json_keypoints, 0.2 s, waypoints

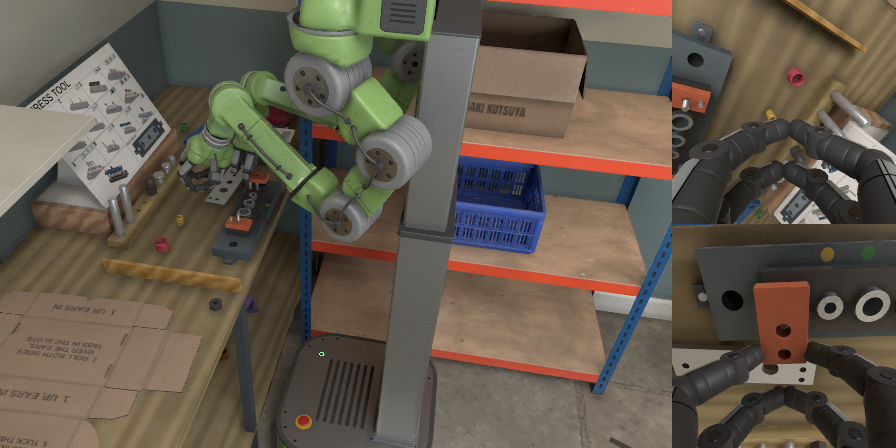R 374 -159 97, 23 0 -97, 0 100 0, 26, tips 18 -21 146, 18 22 146, -18 5 144, -18 -5 145. L 398 81 220, 45 -16 -88, 83 44 34, 0, tips 18 10 146, 18 -3 146, -18 -6 146, -18 7 146. Base. Camera -97 1131 985, 13 -78 -62, -98 -19 3
{"right": {"points": [345.9, -158.3, 213.7, 373.5, -182.0, 97.0, 373.6, -135.6, 96.8], "thumb": [18.1, -20.5, 146.0], "index": [18.4, 21.9, 146.2], "middle": [-18.4, 4.6, 144.4], "ring": [-18.4, -4.7, 144.5]}, "left": {"points": [343.8, 101.0, 325.4, 406.0, 85.7, 223.4, 389.4, 76.9, 216.6], "thumb": [18.4, 10.0, 145.9], "index": [18.4, -3.0, 146.0], "middle": [-18.4, -6.3, 146.1], "ring": [-18.4, 6.7, 145.8]}, "base": [0.0, 0.0, 0.000]}

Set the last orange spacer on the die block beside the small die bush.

{"right": {"points": [346.2, -159.0, 204.2, 373.7, -175.2, 87.5, 373.8, -143.7, 87.4], "thumb": [18.2, 7.2, 132.4], "index": [19.4, -19.1, 123.2], "middle": [-18.4, -30.3, 119.9], "ring": [-18.4, 30.5, 119.7]}, "left": {"points": [343.8, 100.8, 325.4, 406.0, 85.5, 223.4, 389.4, 76.7, 216.6], "thumb": [18.4, 8.2, 145.5], "index": [18.4, 0.5, 144.6], "middle": [-18.4, -2.6, 144.5], "ring": [-18.4, 3.5, 144.5]}, "base": [-0.1, 0.0, 0.000]}
